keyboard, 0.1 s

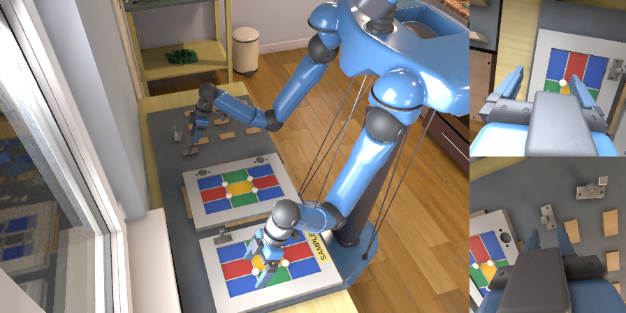R -184 1044 1119, -31 94 -10, -20 3 98, 36. L 44 1005 501, -37 89 -27, -29 17 94, 94. Base. Camera 1152, -1 72 69, 100 1 0

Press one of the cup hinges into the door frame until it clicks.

R> a20 r3 w19 i1 e2 l2
